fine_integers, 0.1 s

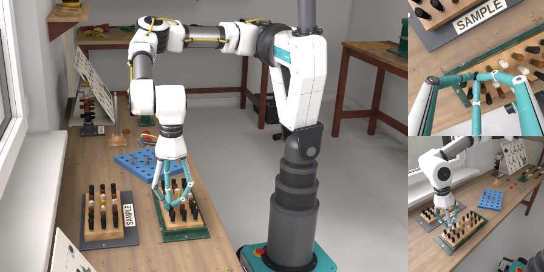R 460 156 65, 1 0 -100, -87 -49 -1, 4, tips 0 -11 201, 8 3 196, -4 4 194. Base. Camera 690 1234 700, -26 -89 -37, -96 27 2
46047,15621,6534,-27038,15903,-58,354,0,-1076,20127,785,325,19573,-378,364,19425,0,0,0

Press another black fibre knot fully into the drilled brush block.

46026,15550,6166,-27094,15896,-45,201,0,-931,20103,573,322,19820,-439,414,19659,13,21,1
